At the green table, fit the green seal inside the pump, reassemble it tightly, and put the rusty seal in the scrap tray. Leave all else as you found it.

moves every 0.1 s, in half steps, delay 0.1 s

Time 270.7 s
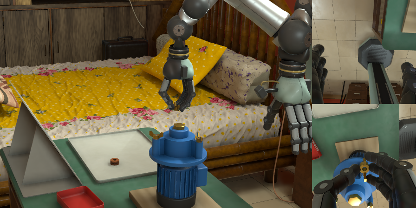C518 R525617626500600500595500532013t500485645i523510645m500515648r477509645e560531693 L584608540501600500464501593126t500576645i523426647m500426647r477426647e650523508

R529508445498504499500e492504458
R516524472498504499500
R508534491
R502524501
hold
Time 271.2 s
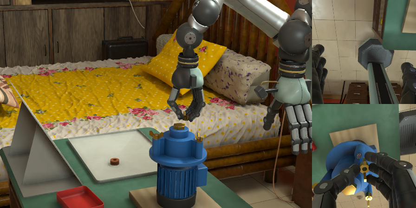C518 R530622616500600500596500529013t500485645i523510645m500515648r477509645e558532683 L583608540501600500464501593126t500576645i523426647m500426647r477426647e650523508

hold
hold
hold
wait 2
R502500504
hold
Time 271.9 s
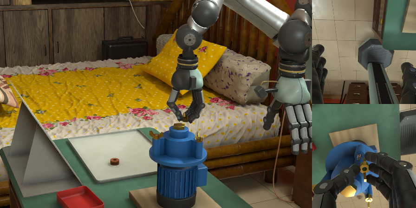C518 R530622616500600500596500529013t500485645i523510645m500515648r477509645e558533683 L583608540501600500464501593126t500576645i523426647m500426647r477426647e650523508

hold
hold
R494500506
R487502511
R487504511
R491504508
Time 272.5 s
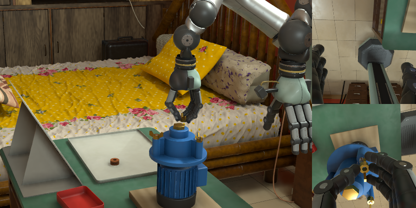C518 R528623617500600500596500529013t500485645i523510645m500515648r477509645e558533684 L583608540501600500464501593126t500576645i523426647m500426647r477426647e650523508

R495506504
R501508503500502500500
R503510502500516500500
R502510501499530502500
R502508501499536502500
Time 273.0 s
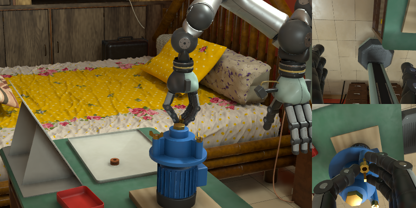C518 R527626618500600500598500521013t500485645i523510645m500515648r477509645e557535684 L583608540501600500464501593126t500576645i523426647m500426647r477426647e650523508

R502506501500536500500
R503506502500536500500t500506498i500500499m500490496
R503504502500534500500t500508498m500489496
R503504502500522500500t500509497i500499500
Rt500511496i500499500m500489496r500498499
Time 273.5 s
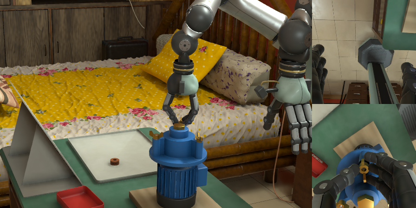C518 R527627618500600500599500489013t500484645i523510644m500514647r477509645e555538685 L584608540501600500464501593126t500576645i523426647m500426647r477426647e650523508

Rt500513495i500498500m500488496r500497499
hold
Rt500510497m500491497
Rt500503499i500500499m500497499r500499500
Rt500499500i500501500m500501500r500501500
hold
Rt500499500i500502501m500501500r500502500
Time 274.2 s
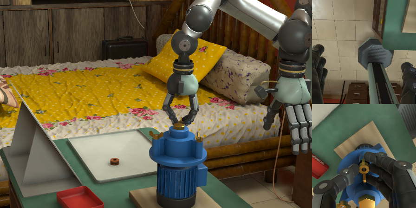C518 R527627618500600500599500487015t500483645i523509644m500516647r477509645e555538685 L583608540501600500464501593126t500576645i523426647m500426647r477426647e650523508

Rt500499500i500502500
Rt500497500i500504500m500503500r500504500
Rt500493500i500508501m500506500r500509501
Rt500490500i500512502m500509500r500513501
Rt500489500i500515502m500510500r500515501
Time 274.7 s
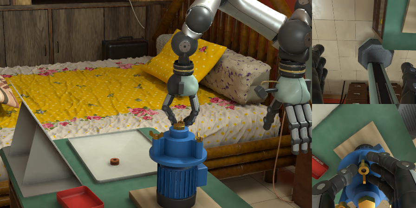C518 R527627618500600500599500488024t500478645i523515645m500520647r477515646e555538685 L583608540501600500464501593126t500576645i523426647m500426647r477426647e650523508

Rt500489499i500515501m500511499r500514500
Rt500491499i500512500m500509499r500511500
Rr500507500
Rt500497500m500503500
hold
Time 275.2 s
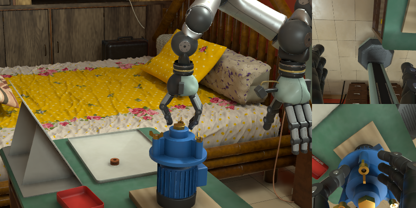C518 R527627618500600500599500488050t500466645i523532646m500533646r477532646e555538685 L583608540501600500464501593126t500576645i523426647m500426647r477426647e650523508

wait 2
R506496501
R512492500
R514490499e507486495
R514490499e510482494
R514492499e510484494
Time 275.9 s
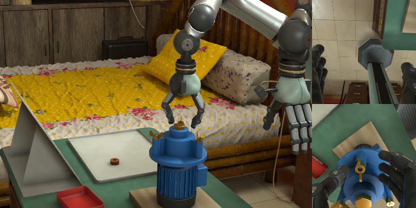C518 R529626618500600500599500488050t500465645i523533646m500533647r477532646e556537685 L583608540501600500464501593126t500576645i523426647m500426647r477426647e650523508

R512494500e508486493
R507494500
hold
hold
hold
R506500510
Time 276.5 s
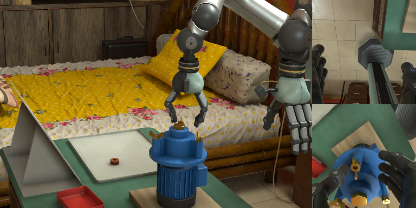C518 R531625617500600500599500488050t500465645i523533646m500533647r477532646e557534685 L583608540501600500464501593126t500576645i523426647m500426647r477426647e650523508

R511500520
R517498523
R526498519
R533498510
R537498496
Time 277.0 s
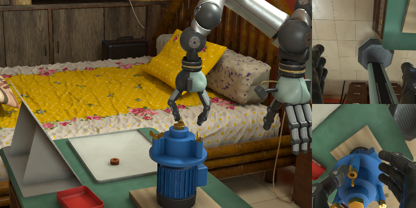C518 R534625621500600500599500488051t500464645i523533646m500533647r477532646e558534690 L583608540501600500464501593126t500576645i523426647m500426647r477426647e650523508

R535500479
R528500463t500504499
R504500456
R481498457
R465498473t500502500
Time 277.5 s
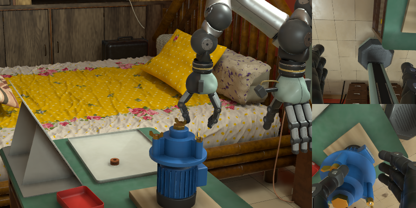C518 R540625616500600500599500487050t500465645i523533646m500533647r477532646e558534685 L584607540501600500464501593126t500576645i523426647m500426647r477426647e650523508

R456500496
R462500522t500498501e500500504
R474500541e503498523
R495500548t500496501
R517500547t500495501
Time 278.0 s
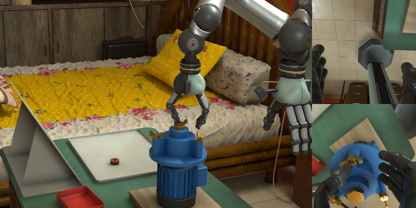C518 R531625615500600500599500488046t500469644i523533646m500533647r477532646e557534683 L583608540501600500464500593126t500576645i523426647m500426647r477426647e650523508

R537500533
R549498512t500498500
R544498484
R532500465t500502499
R512500456t500504499
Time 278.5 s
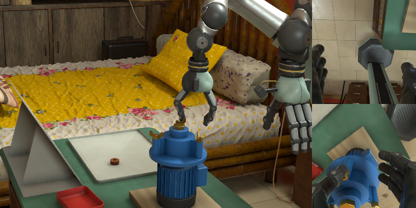C518 R539625620500600500599500487054t500461645i523533646m500533647r477532646e558534690 L583607540501600500464501593126t500576645i523426647m500426647r477426647e650523508

R489498452t500505499
R468500468t500504500
R457500487e498500476
R462500510
R472498525
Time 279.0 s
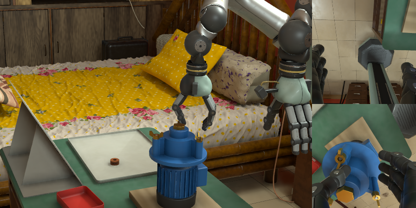C518 R535626612500600500599500487047t500468644i523533646m500533647r477532646e557534681 L584608540501600500464500593126t500576645i523426647m500426647r477426647e650523508

R485500530t500496501
R495500529
R501500519t500495501
hold
Rt500497500
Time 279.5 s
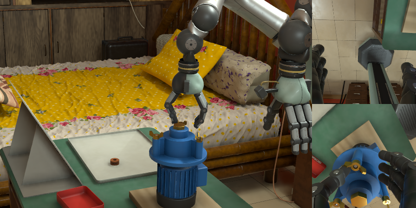C518 R531626617500600500599500488049t500466645i523533646m500533647r477532646e557534685 L583608540501600500464501593126t500576645i523426647m500426647r477426647e650523508

hold
R502498504
R506498513
R510498522
R518498524t500501500
R527498520
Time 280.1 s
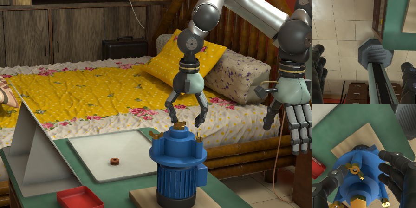C518 R531626619500600500599500488053t500463645i523533646m500533647r477532646e557534687 L583608540501600500464500593126t500576645i523426647m500426647r477426647e650523508

R534498508t500502500
R540498495t500503499
R534500478t500504499
R525500461t500505499
R503498455t500506499
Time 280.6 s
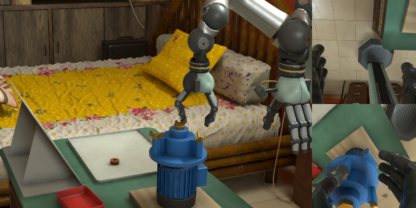C518 R539626620500600500599500487054t500462645i523533646m500533647r477532646e558534689 L583607540501600500464501593126t500576645i523426647m500426647r477426647e650523508

R478498457e497498452
R461500475
R454500499t500500501
R463500525t500497501
R479500544
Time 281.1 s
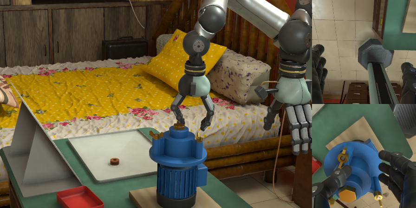C518 R534626612500600500599500488045t500470644i523533646m500533647r477532646e557534681 L584608540501600500464500593126t500576645i523426647m500426647r477426647e650523508

R501500549t500494501
R524500546t500494501
R541500526t500495501
R548498505
R542498480t500501500
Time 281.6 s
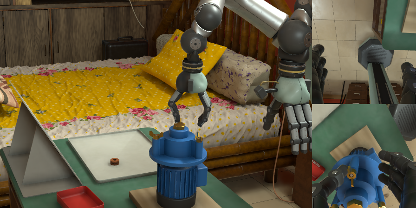C518 R535626621500600500599500488053t500463645i523533646m500533647r477532646e558534690 L583608540501600500464501593126t500576645i523426647m500426647r477426647e650523508

R526498462t500503500e500494463
R504500454t500505499
R480500451
R463500472t500503499
R455500497t500501500
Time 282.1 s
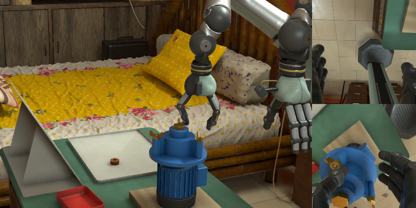C518 R539626613500600500599500487050t500466645i523533646m500533647r477532646e558533683 L584607540501600500464501593126t500576645i523426647m500426647r477426647e650523508

R463500525
R477500544t500498501
R497498545t500496501
R515500539
R523500527t500497500
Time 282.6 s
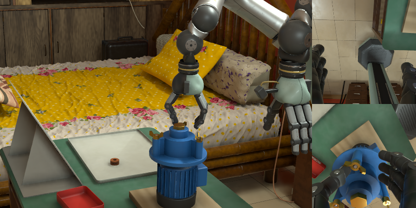C518 R531626618500600500599500488048t500467645i523533646m500533647r477532646e557534686 L583608540501600500464500593126t500576645i523426647m500426647r477426647e650523508

R522498515500502500500t500499500
R500500500500512500500
R476504489500520500500
R465504484500524500500t500502500e491504467
R467504485500522500500
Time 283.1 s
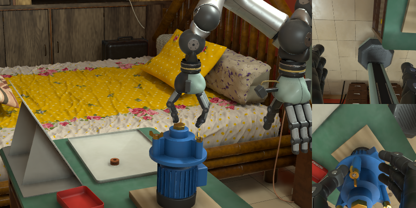C518 R531627620500600500598500480052t500463645i523533646m500533647r477532646e557535688 L584607540501600500464501593126t500576645i523426647m500426647r477426647e650523508

R480502491499514502500
hold
R501498503
R501498503500500500500
hold
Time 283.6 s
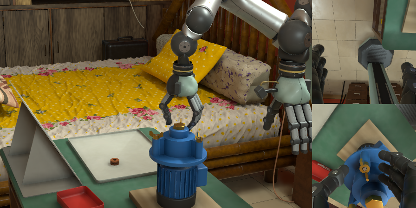C518 R527628618500600500595500470051t500464645i523533646m500533647r477532646e556536685 L583608540501600500464501593126t500576645i523426647m500426647r477426647e650523508

hold
R502498501500494500500t500502499i500499500m500498500r500499500
R502498501500488500500t500506499i500495500m500495500r500495500
R502498501500486500500t500509500i500492500m500492500r500492500
R503498499500486500500t500511500i500489500m500489500r500489500
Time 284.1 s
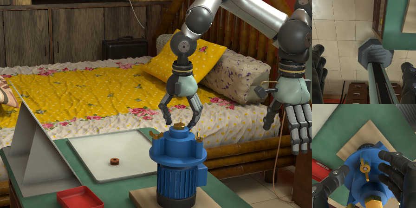C518 R526628618500600500596500474048t500466645i523532646m500531647r477531646e556536684 L583608540501600500464501593126t500576645i523426647m500426647r477426647e650523508

R503498499500484500500t500512500i500489500m500488500r500488500
R502498501500484500500t500512500i500489500m500488500r500488500
R502498501500486500500t500512500i500489500m500489500r500489500
R502498501500486500500t500503500i500499500m500499500r500499500
Rt500505498i500499499m500497498r500499499
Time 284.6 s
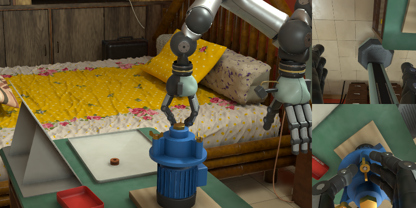C518 R527628617501600500599499487018t500482645i523516646m500517647r477515647e556535684 L583608540501600500464501593126t500576645i523426647m500426647r477426647e650523508

Rt500509495i500498498m500495497r500498498
Rt500512494i500495498m500492497r500495498
Rt500510495
R503498502499508502500t500510496i500495499m500489497r500495499
R503498502499518502500
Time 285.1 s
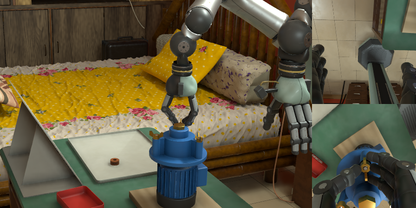C518 R526628617501600500600499491013t500487643i523512645m500517647r477511645e556535683 L583608540501600500464501593126t500576645i523426647m500426647r477426647e650523508

R503498502500536500500r500496499
R503498502500558500500t500511496i500498499m500489496
R502500501500584500500e492514498
R503500502500602500500i500498500e495510497
R503498502499606502500m500489496r500495498e500502496
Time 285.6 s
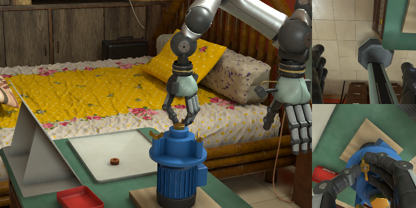C518 R526628618500600500586500448012t500486643i523509644m500516647r477511645e555537684 L583608540501600500464501593126t500576645i523426647m500426647r477426647e650523508

R503500499499608502500
R498504499500610500500m500491497e499502490
R499506502501602498500t500505498m500493498r500495498
R501506503500564500500t500506498r500495499e497504494
R503506502500524500500t500507498i500499500m500493498
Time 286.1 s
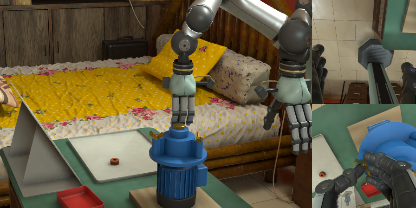C518 R526627617500600500504500400004t500491641i523507644m500513645r477508644e555537684 L583608540501600500464500593126t500576645i523426647m500426647r477426647e650523508

Rt500507497m500492498
hold
Rm500492498
Rt500497501i500508502m500501500r500509502
Rt500479503i500524503m500517501r500524503
Rt500468504i500532503m500526501r500528503
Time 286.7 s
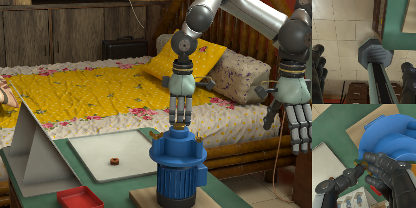C518 R526627618500600500493500400006t500491642i523510645m500514646r477510645e555537684 L583608540501600500464501593126t500576645i523426647m500426647r477426647e650523508

Rt500464504i500528501m500526501r500528501
Rt500470501m500524500r500519500
Rt500486499i500508499m500525499
Rt500495500m500525499
Rm500524499
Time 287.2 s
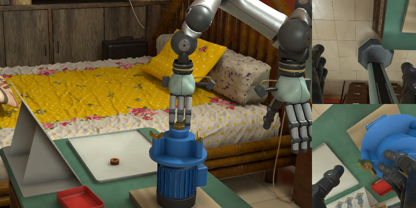C518 R527627619500600499492499400059t500455645i523541647m500531646r477541647e555538685 L583607541501600500464501593126t500576645i523426647m500426647r477426647e650523508

R502504489t500501500i500501500m500526499r500503499
R502500489m500528499
R502482489m500529499
R501458487m500530498e517470482
R499442490502500501500m500528498r500500501e527454481
R497438501502502501500e526460487
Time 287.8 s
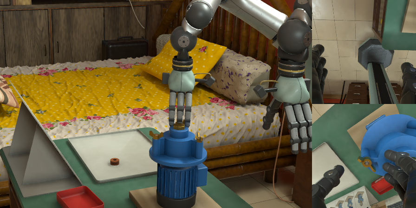C518 R526623619500600499492499400070t500456645i523542647m500544646r477544646e557535685 L583608541501600500464501593126t500576645i523426647m500426647r477426647e650523508

R482456524500508500500m500510499r500499500e513480501
R461486547500518500500m500487502r500499500e500500512
R443514566500528500500m500481502
R435538576500534500500m500483502
R435560576500536500500
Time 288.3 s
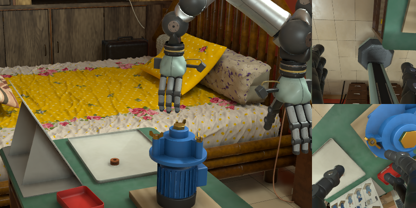C518 R518616626500600500479500402079t500456645i523542647m500552646r477543647e560531688 L584607540501600500464500593126t500576645i523426647m500426647r477426647e650523508

R437576572502538501500m500496500
R441584570502538501500m500498500
R442586568501538503500
R443586566501538503500m500499500
R443584566499536502500
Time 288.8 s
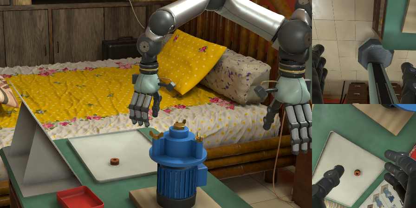C518 R500636645500600500446500416070t500456645i523542647m500543647r477543647e553545695 L583608540501600500464501593126t500576645i523426647m500426647r477426647e650523508

R442586568499536502500
R442586568501538503500
R444584565501536503500e476584489
R445582563501536503500
R450580559501534503500
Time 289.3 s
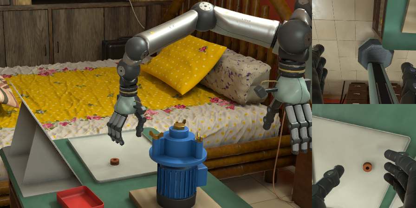C518 R484660663500600500420500440070t500456645i523542647m500543647r477543647e547564696 L583607540501600500464501593126t500576645i523426647m500426647r477426647e650523508

R456574548501530503500
R471560534499520502500
R486542517499510502500
R494520506
R500504500
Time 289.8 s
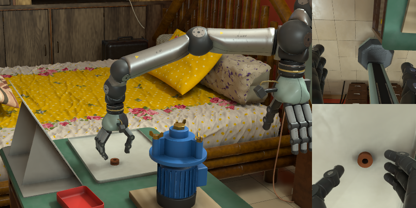C518 R473679675501600500408501460070t500456645i523542647m500543647r477543647e544582687 L583608540501600500464501593126t500576645i523426647m500426647r477426647e650523508

hold
R504498500
hold
hold
R505498499
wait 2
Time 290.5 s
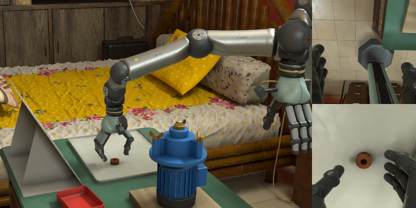C518 R473680675500600500408500460070t500456645i523542647m500543647r477543647e544583687 L583608540501600500464501593126t500576645i523426647m500426647r477426647e650523508

hold
R505504499t500503500i500496500m500497500r500497500
R505512499t500507500i500493500m500493500r500493500
R505518499t500510500i500490500m500490500r500490500
R504520498t500512500i500489500m500488500r500488500
R504518498t500512500i500488500m500488500r500488500
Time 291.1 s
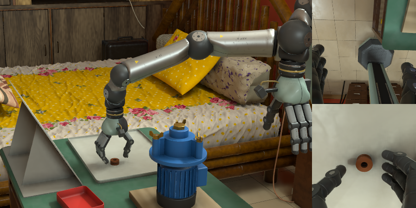C518 R473683675500600500408500460059t500461645i523537647m500537647r477537647e544584686 L583608540501600500464501593126t500576645i523426647m500426647r477426647e650523508

R504514500t500512500i500488500m500488500r500488500
Rt500512500i500488500m500488500r500488500
Rt500512500i500490500m500489500r500489500
Rt500504499i500498499m500498499r500498499
Rt500507498i500497499m500496499r500497499
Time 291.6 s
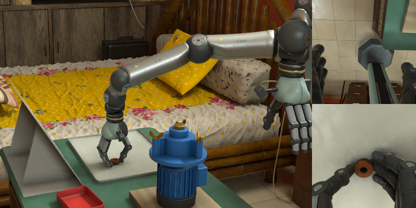C518 R473686675500600500408500460027t500476645i523520647m500521647r477520647e544587685 L583607540501600500464501593126t500576645i523426647m500426647r477426647e650523508

Rt500511495i500496498m500493497r500497498
R503496499r500496499
R504486500t500511497i500495499m500490498r500495499
R504476500t500509497m500489497
R504468500t500508498m500487497
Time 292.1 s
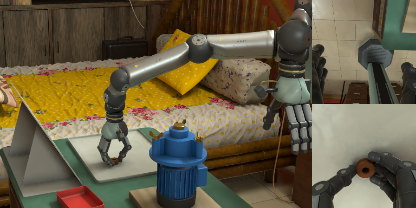C518 R473685675500600500408500460025t500481643i523515645m500523647r477515645e544586685 L583608540501600500464501593126t500576645i523426647m500426647r477426647e650523508

R504468500i500498500m500485496r500498500
R504480500t500508498
R504492500
hold
hold
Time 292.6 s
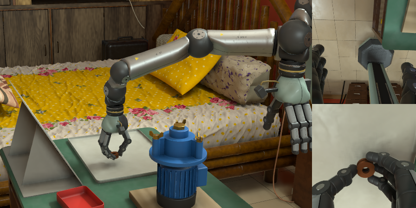C518 R473679675500600500408500460025t500481644i523512645m500523647r477512645e544582687 L583608540501600500464501593126t500576645i523426647m500426647r477426647e650523508

R504478500500496500500
R504458498500486500500
R506450494500464500500
R510458490501440498500e500478496
R510472487501424498500e499484495
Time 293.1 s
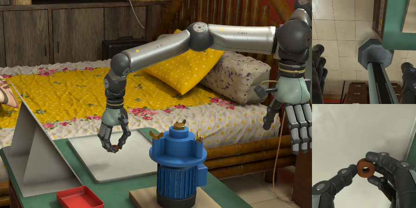C518 R473672674500600500418500443025t500481644i523512645m500523647r477512645e544577689 L583608540501600500464501593126t500576645i523426647m500426647r477426647e650523508

R509484484501416498500e498492492
R509488484501414498500e498494492
R509490484499414497500t500509497i500499500m500484496r500499500e497496494
R508490486499420497500e497500494
R510492487500430500500e501500491
